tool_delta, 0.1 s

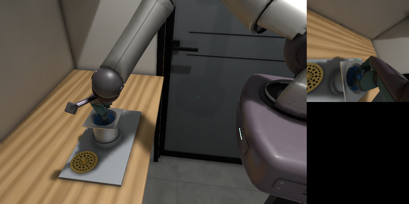R -164 456 529, 13 98 12, -63 -1 78, 2, tips 15 34 124, 16 58 125, 7 44 66, -9 41 59, -21 40 53. Camera 568, 1 59 81, 100 -2 0

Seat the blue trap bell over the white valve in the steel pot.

R504500521500500500498t500506498i501494498m500500500r500500500l501500500
